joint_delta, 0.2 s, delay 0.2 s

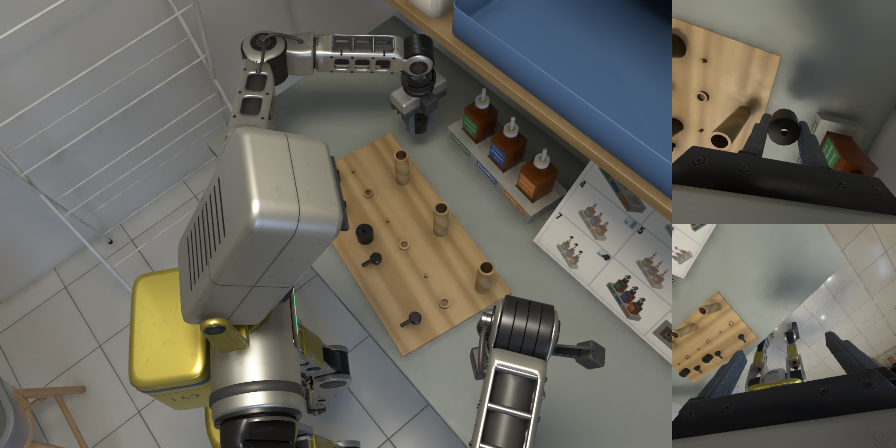R joints 128 38 -99 104 -58 97 -114, 379 -138 1209, 0 0 -100, 0 -100 0, 110. L joints 53 83 -61 92 86 -83 125, 384 491 952, 0 -1 -100, 89 45 0, 37. Torso joints 470. Base. Camera 242 -325 2049, -6 48 -88, 98 -12 -13

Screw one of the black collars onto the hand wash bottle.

R500500500499501501500500 L667335516288427341737486
